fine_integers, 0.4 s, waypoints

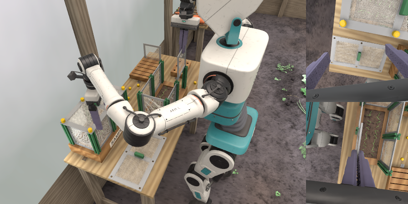R 309 -95 377, -2 18 -98, 100 10 -1, 3. L 450 400 308, 0 0 -100, 42 -91 0, 128. Base. Camera -82 867 1025, 37 -61 -70, -87 -48 -4
30869,-9541,37668,-20121,-22176,-1799,281,44979,40003,30754,30672,6747,3,12800,0,0,0

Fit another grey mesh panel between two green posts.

30880,-9331,36806,-20127,-22165,-1812,0,44976,40008,30751,30672,6747,0,12800,-2,-3,-1
